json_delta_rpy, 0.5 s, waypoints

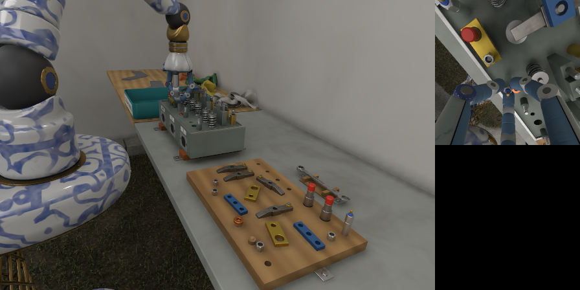R 439 286 120, 0 0 -100, 50 -87 0, 10, tips 0 -13 146, 12 5 147, -10 8 147. Base. Camera 163 -577 354, 41 82 -41, 90 -43 4

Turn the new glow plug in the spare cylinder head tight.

{"arm": {"position": {"x": 7.2, "y": -24.8, "z": 61.2}, "rotation": {"roll": 0.0, "pitch": 0.0, "yaw": -0.1}, "grip": 0.18, "thumb": {"thumb_x": 0.0, "thumb_y": -8.5, "thumb_z": 0.0}, "index": {"index_x": 5.6, "index_y": 4.4, "index_z": -0.2}, "middle": {"middle_x": -7.8, "middle_y": 3.6, "middle_z": -1.3}}, "base": {"forward": -0.1, "left": 0.1, "turn_left": 0.0}}
